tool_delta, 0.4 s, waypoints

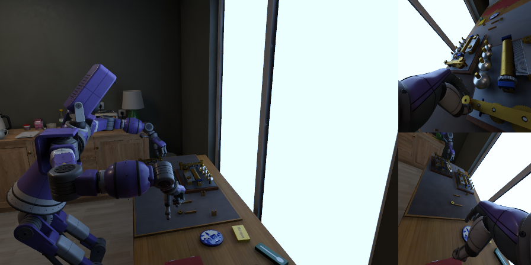R -99 543 844, 0 100 0, 30 0 95, 47, tips 15 4 124, 15 89 126, 7 43 74, -10 40 66. L -283 650 1716, 3 100 4, -90 1 45, 20, tips 16 -29 125, 24 -63 126, 6 -64 125, -10 -43 56. Base. Camera 748, 0 27 96, 100 0 0

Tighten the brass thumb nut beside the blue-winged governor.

R500500500500500500499t500501500i500500500m500500500r500500500 L499500501499500475508t500504499i500495500m500496500r500500500 B500500500
